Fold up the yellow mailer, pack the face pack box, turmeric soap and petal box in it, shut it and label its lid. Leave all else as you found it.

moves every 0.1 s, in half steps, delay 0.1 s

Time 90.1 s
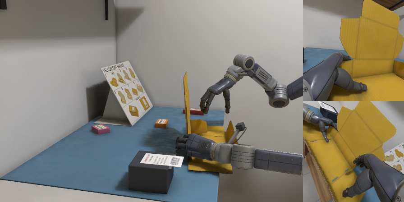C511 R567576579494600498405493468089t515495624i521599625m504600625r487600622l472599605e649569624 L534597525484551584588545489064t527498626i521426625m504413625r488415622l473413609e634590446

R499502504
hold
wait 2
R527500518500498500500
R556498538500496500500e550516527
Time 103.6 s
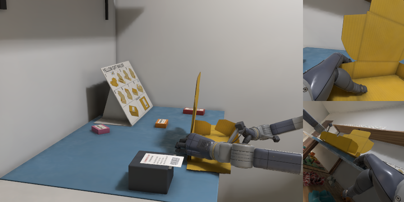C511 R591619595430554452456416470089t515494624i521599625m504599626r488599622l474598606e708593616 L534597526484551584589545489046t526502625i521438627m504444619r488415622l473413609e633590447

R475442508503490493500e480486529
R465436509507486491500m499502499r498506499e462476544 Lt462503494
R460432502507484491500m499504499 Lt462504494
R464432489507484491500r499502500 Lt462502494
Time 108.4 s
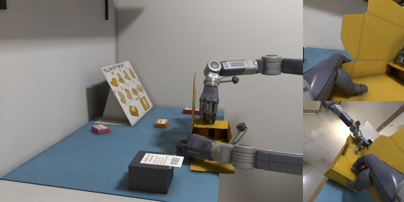C511 R561585573496600492480491402026t515522625i520565622m504563622r487560621l472590609e637533626 L534598526484551584588546489044t528501624i521439628m504445617r488415622l473413609e634591447

R509580519515498490500t501513498i501505503m500504503r500507500
R509582521515498490500t502526493i500499502m500501502l500499500
R493508505500500498500t504538486i500492500m501498501e502500502 L493508505500500498500
Rt504537486l500498500
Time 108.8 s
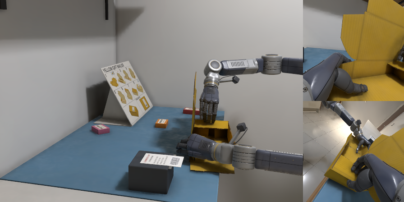C511 R561585573496600494480493402025t515525624i520566622m504564622r487565621l472589609e637532626 L534598526484551585589545490044t527500624i521439628m504445617r488415622l473413609e633590446

R493512497500500500500t504534486i500488497m500494499r500499500l500498501 L497510505497500507500t469503497
R503514492t502522490i500493498r500497500l500498501 Lt467503495
Rt502523490m500497500 L505516503
Rt502524489i500493498l501501500 Lt468508492
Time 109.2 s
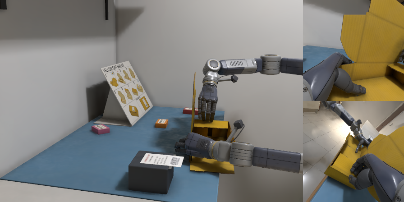C511 R560584574495600493479492402007t516537622i520560622m504559622r487564621l472587610e637532626 L533596526486550585590543490043t521503625i521442627m504448616r488415622l473413609e633590446

R501514494502498498500t502523489m500499500 L502520502t468511491
R503514492505496495500t501513495i500501501m500504501r500503500l500501500 L502530502t467513490
R505512491509492495500t499494501i500511503m500511503r500508500l500493500 L504538501
R507512493503492495500t499483502i501516504m500515503r500509500l501486500 L504540501
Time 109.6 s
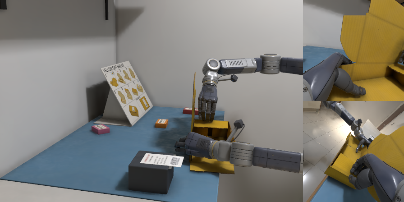C511 R560584574497600496481495402006t516537622i520557622m504559622r487565621l472587610e635530624 L533596526485550586590543491044t521504625i521442627m504448616r488415622l473413609e633590446

R508514497492496497500t499481502i501518504r500508500l500492499
R507516507476500501500t501482502i501513502m500511501r500505500 L505536503
R508522513464502505500t502486501i501509500m500504500l499501499
R510526511458506506500t503489501m500501500e532566528
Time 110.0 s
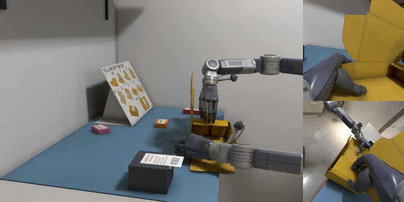C511 R561583573496599485483484403039t512521623i521576626m504575625r487574621l473577609e638536627 L533597525485549586590542491043t524503625i521442627m504448616r488415622l473413609e633590446

R511530505454508507500t505491501e538572525
R510532503456508506500t505503501i499497500r500496500l500497500e541586516
R512536500460510506500t506512500i499491500m500498500e544598508
R512536500463512507500t508517498i499487499m500495499
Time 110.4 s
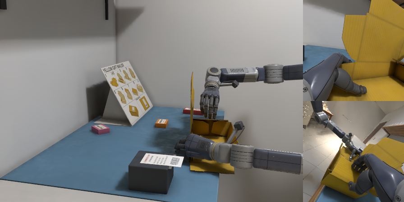C511 R563585573487587453479452415038t513522623i521576625m504575625r487572621l472574609e646552632 L533597525485549586590542491043t524503625i521442627m504448616r488415622l473413609e633590447

R509514505465514509500t504517497
R508508501467516509500t503509498i500497499m500499499 Lt464499495m500506496
R508504497471516510500t503500500i500502500m500503500e545574488 Lm500507495
R507504495477512507500m500503501e534560485 Lt465498495m501508494
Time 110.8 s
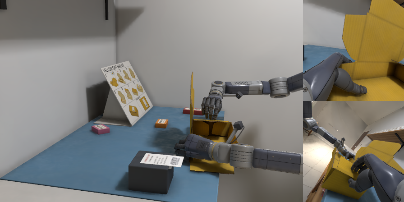C511 R564585575476575438474433430028t512527623i521569624m504572624r487571621l472574609e656566631 L533597525486550586590542491043t524502625i521442627m504448616r488415622l473413609e633590446

R505504495484506504500i500503501 Lt465498495i500502500
Rt504500501i500503501m500501501 Lt465497495i500503499
Rt504500501i500503500m500501500 Lt464499495i500504499
R501508496498500500500t504499501
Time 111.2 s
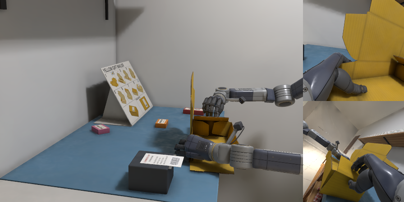C511 R564584574471568433474427437036t511523623i521573626m504575625r487571621l472574609e658570630 L533598525486550586590542490042t526502624i521443627m507447616r488415622l473413609e633590446

Ri500502500m500501500
Rt504499500
R501508496
hold
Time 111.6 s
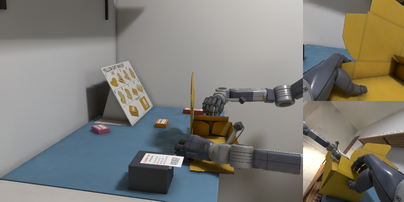C511 R564584574470568432474426438039t511521624i521575625m504575625r487571621l472574609e658570630 L533598525486550586590542490042t526502624i522443627m507447616r488415622l473413609e633590446

Rt504501500
Rt504504500i500499500
Rt504505500i500498500m500499500
R501510496504500497500t503506500
